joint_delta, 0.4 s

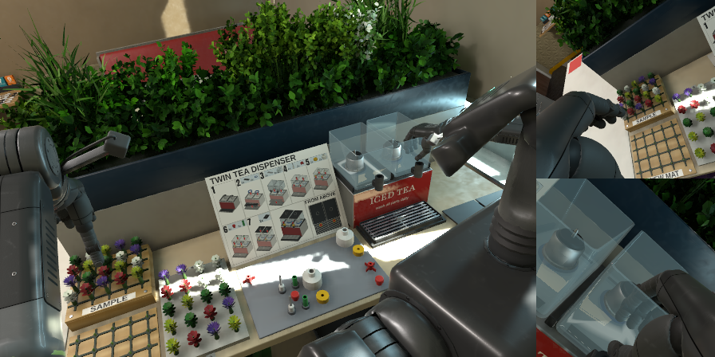R joints 48 84 -51 108 54 -42 40, 502 -443 1034, 29 -2 -96, 96 -5 29, 21, tips 15 29 124, 22 65 125, 4 65 125, -12 65 121, -28 65 109. L joints 9 113 22 93 110 -81 12, 377 462 1314, 0 0 -100, -100 0 0, 96, tips 15 12 123, 21 -106 124, 4 -106 125, -13 -107 122, -28 -104 102. Torso joints 343. Base. Camera -143 393 1670, 74 -36 -56, -51 -85 -13

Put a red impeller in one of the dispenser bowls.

R503501502499506497495501i500501500m500500500r500500500l501502500 B500500500
